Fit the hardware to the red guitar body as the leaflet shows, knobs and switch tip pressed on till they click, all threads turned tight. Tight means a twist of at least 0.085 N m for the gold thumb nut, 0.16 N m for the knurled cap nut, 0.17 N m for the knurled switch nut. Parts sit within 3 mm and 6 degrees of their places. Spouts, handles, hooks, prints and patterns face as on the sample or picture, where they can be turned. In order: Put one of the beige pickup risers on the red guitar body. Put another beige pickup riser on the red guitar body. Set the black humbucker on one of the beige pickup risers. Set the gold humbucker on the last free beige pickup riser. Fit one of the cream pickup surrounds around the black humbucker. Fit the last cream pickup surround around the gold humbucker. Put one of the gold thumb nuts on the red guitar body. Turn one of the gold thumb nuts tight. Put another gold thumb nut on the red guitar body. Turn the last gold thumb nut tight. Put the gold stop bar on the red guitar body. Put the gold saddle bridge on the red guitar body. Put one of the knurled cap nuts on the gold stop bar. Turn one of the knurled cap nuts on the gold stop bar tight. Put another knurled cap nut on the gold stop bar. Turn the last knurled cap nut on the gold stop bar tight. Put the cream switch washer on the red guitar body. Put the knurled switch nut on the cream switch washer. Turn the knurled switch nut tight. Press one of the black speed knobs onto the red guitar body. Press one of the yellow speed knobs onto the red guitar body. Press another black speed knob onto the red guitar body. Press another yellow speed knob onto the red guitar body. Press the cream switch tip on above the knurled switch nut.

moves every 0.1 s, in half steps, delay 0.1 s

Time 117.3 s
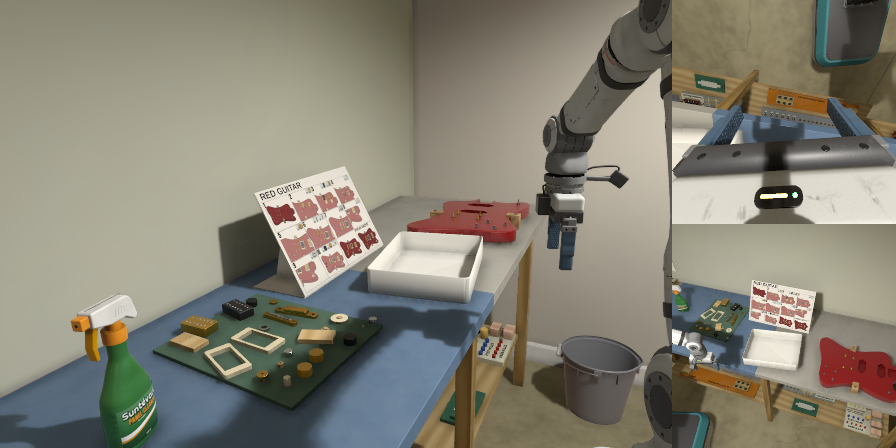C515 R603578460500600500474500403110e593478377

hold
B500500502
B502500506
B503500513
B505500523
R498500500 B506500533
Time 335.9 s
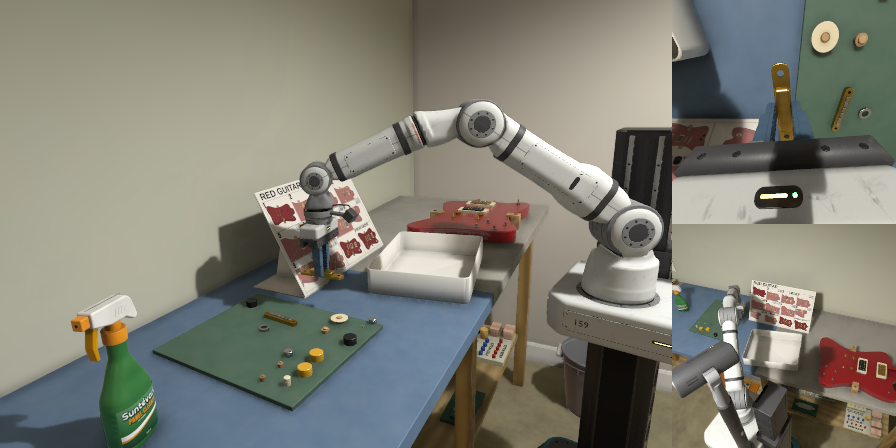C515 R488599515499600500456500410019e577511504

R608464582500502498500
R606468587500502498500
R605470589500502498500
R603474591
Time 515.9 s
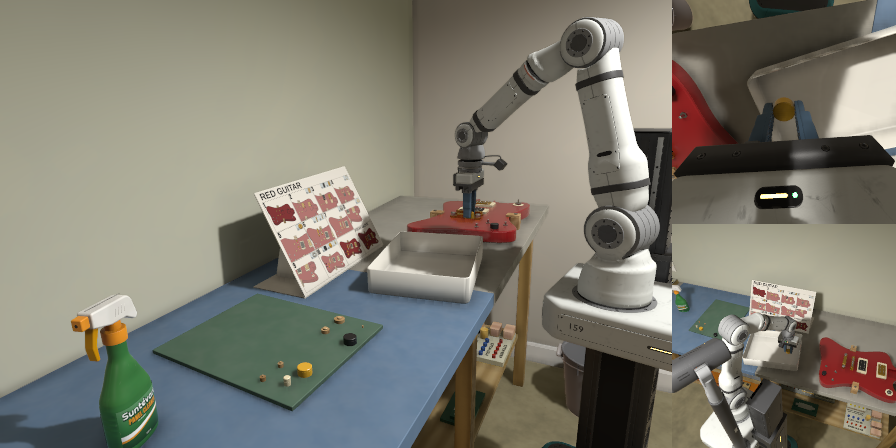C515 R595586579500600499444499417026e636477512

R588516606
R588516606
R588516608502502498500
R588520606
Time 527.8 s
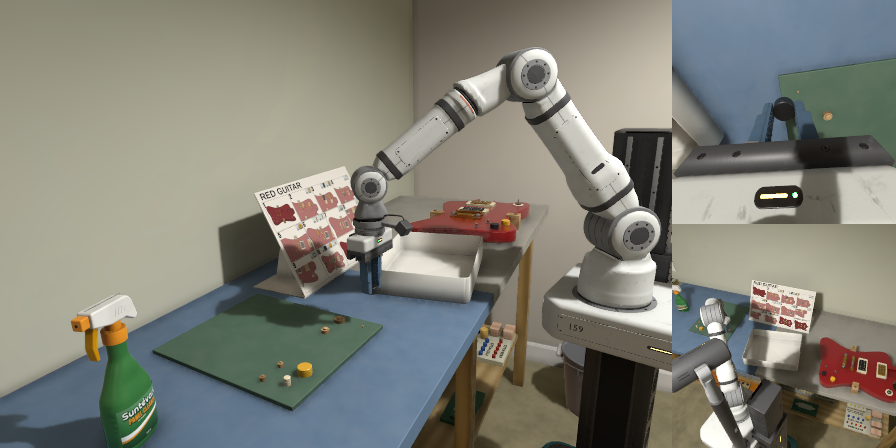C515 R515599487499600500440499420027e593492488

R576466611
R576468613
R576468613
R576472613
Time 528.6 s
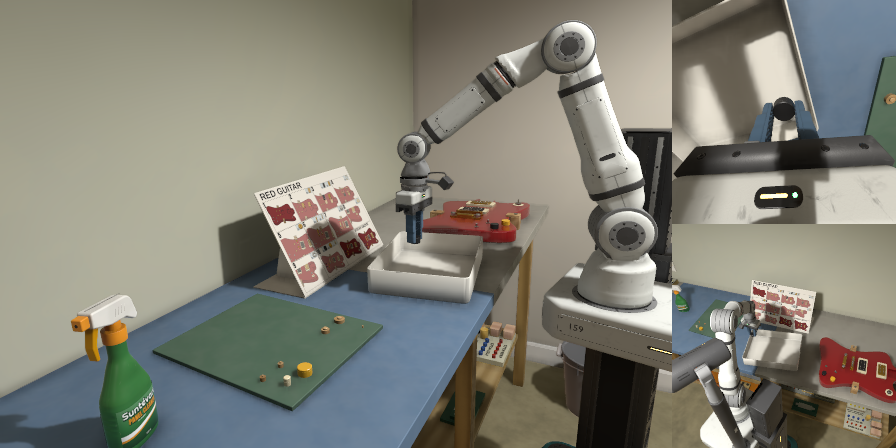C515 R547587532500600500441500420027e619479502

R579490617
R577496617
R577502617
R577506617
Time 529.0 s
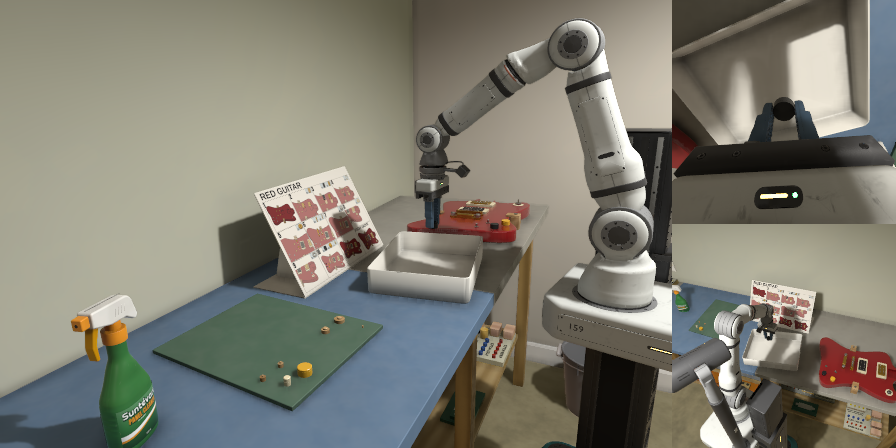C515 R563585555500600500441499420027e626478507

R579508617
R579510617
R577512617
R577516617
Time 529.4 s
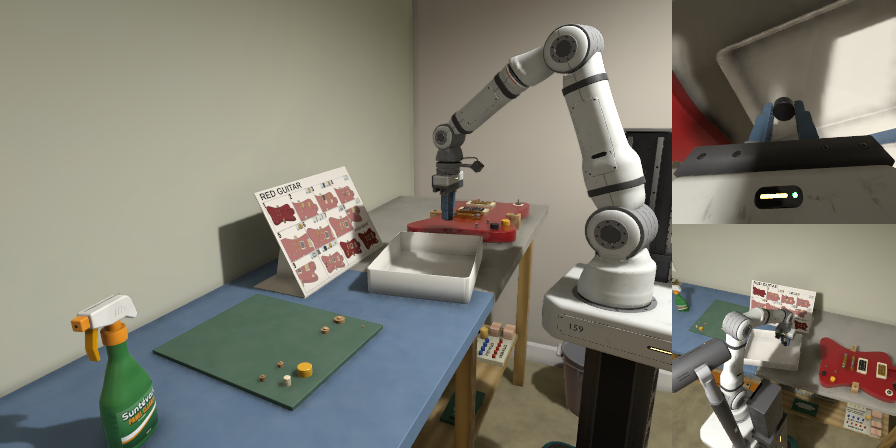C515 R579587578500600500441500420027e629479515

R577516617
R579518617
R579518617
R577522617
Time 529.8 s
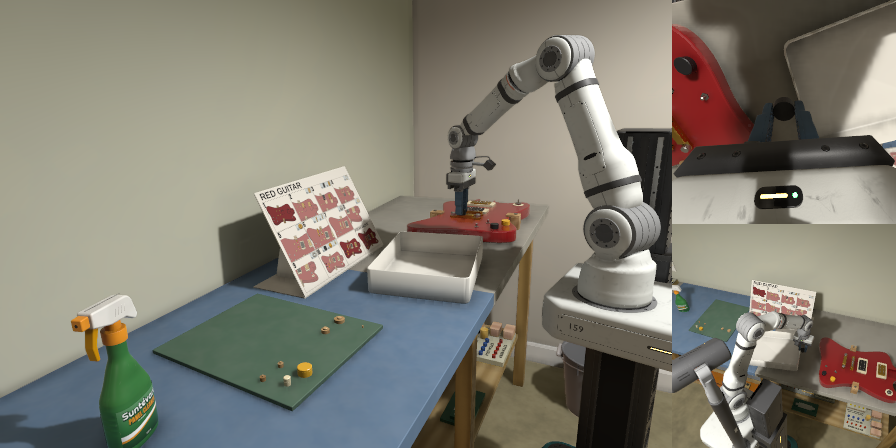C515 R595590601500600500441500420027e630483528

R574524615
R570528605
R561528592
R545530567
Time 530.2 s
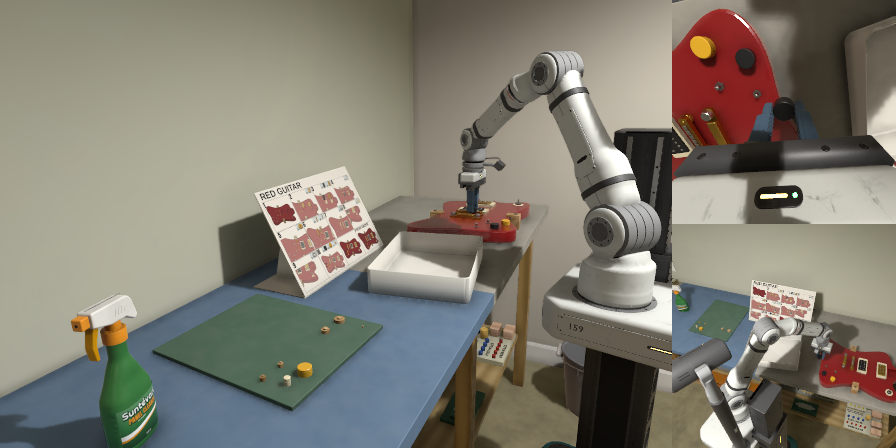C515 R610595623500600500441500420027e633490543

R527530544500498500500
R514520521
hold
R500500500
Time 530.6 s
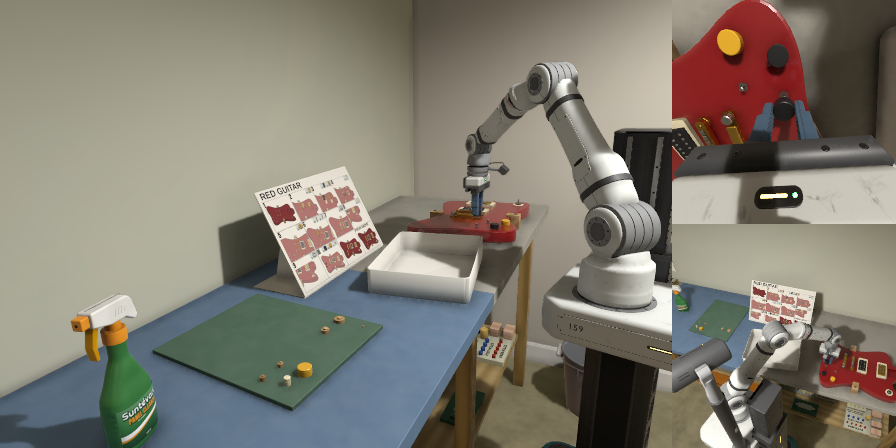C515 R615599631500600499441499419027e635495552

hold
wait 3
R498500500
hold
hold
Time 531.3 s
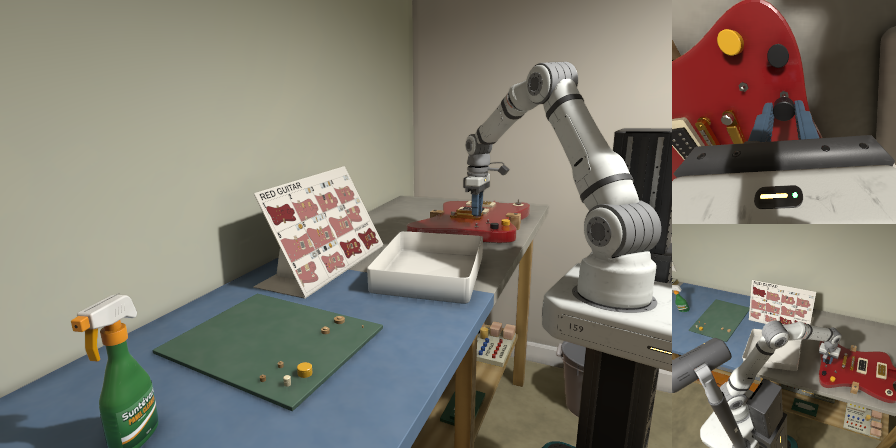C515 R615599631500600500441500419027e635496552

hold
R500508498
R500518498
R500528500
R500532500
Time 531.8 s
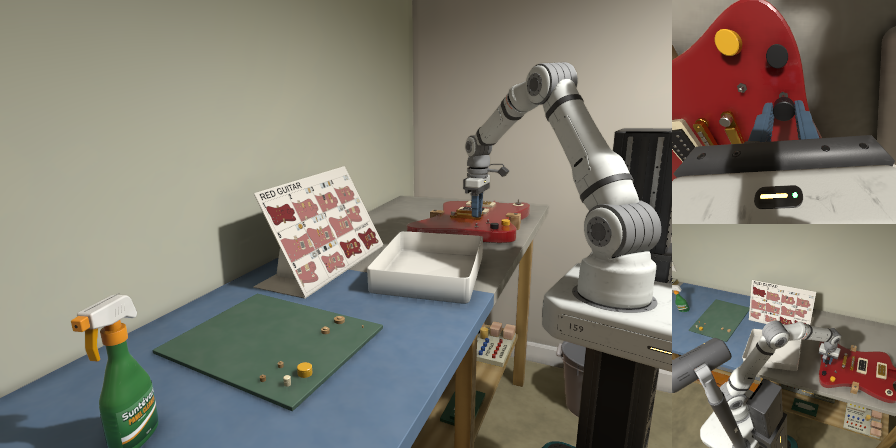C515 R615601631500600500441500419027e634496552

R500530500
R500522500
R500512500
hold
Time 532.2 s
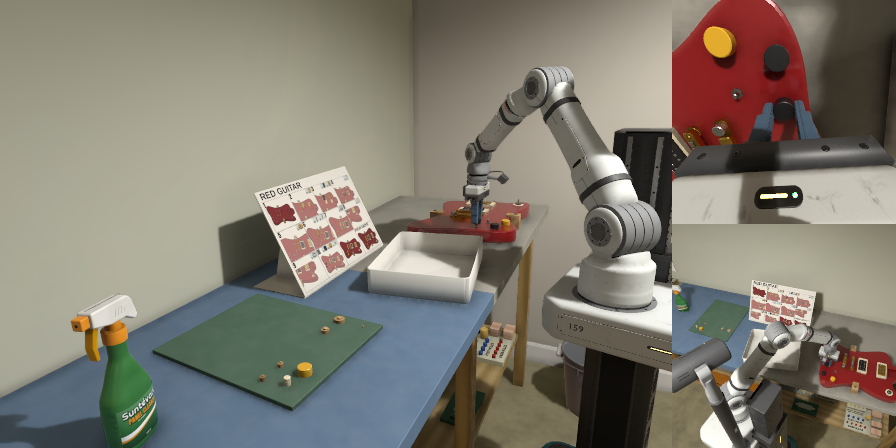C515 R615607631500600500441500419027e634498555

hold
hold
R498504500
R498510500
R500514500
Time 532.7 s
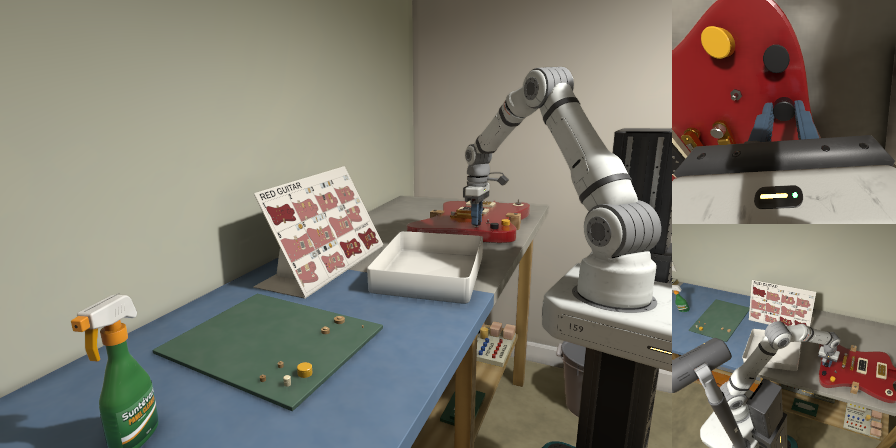C515 R615608631500600500441500419027e634498555

R500514500
R500518500
R500524500
R500530500
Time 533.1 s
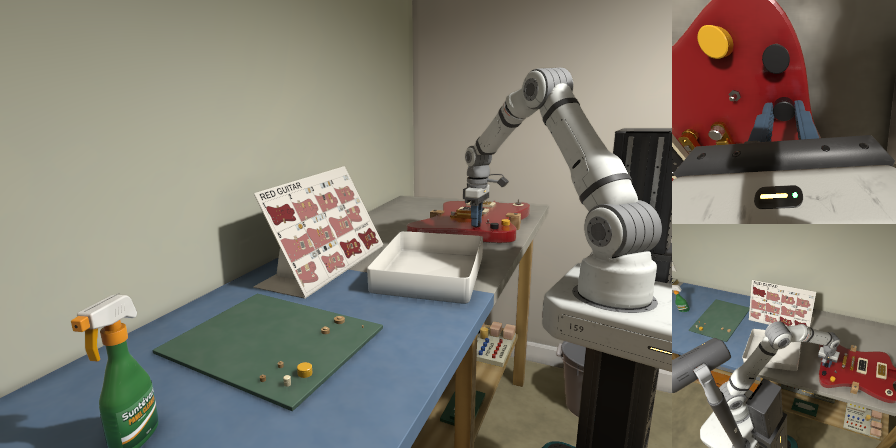C515 R615609631500600500441500419027e634499556

R500534500
hold
hold
hold
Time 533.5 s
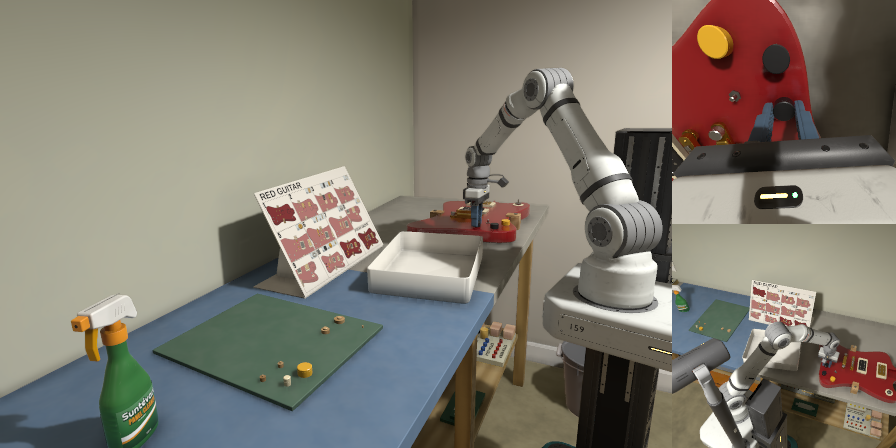C515 R615609631500600500441500419027e634499556

R500520498
R500508498
R500502498
R500498498
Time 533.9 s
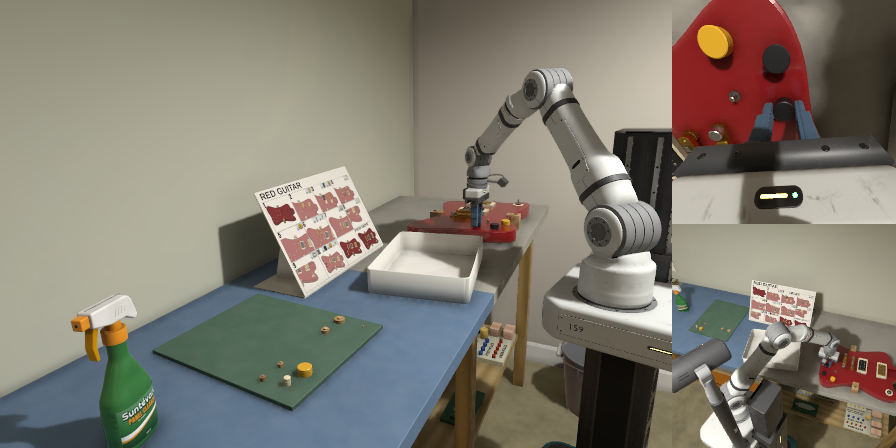C515 R615609631500600500441500419027e634499555

hold
hold
R500496498500500500510
R500496498500500500508
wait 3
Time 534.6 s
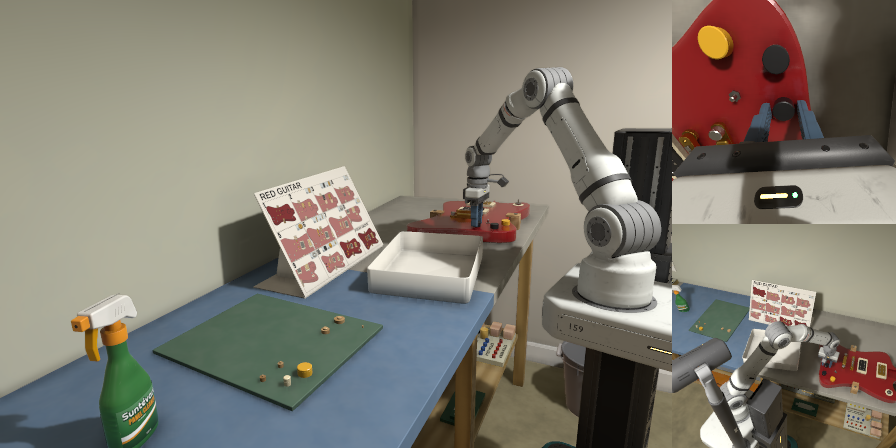C515 R615609631500600500441500419035e634498555

hold
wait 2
R498482498
R493462490
R475448466
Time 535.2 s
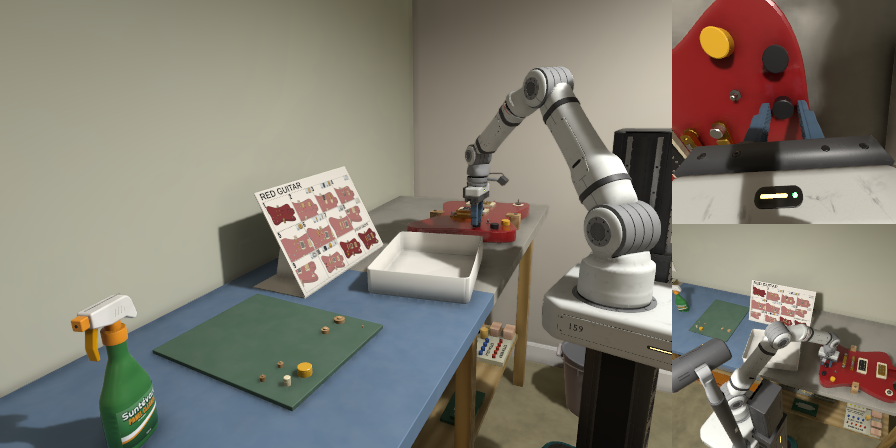C515 R615607631500600500441500419035e634498555

R455450435
R435456410500498500500
R426464395
R422470389
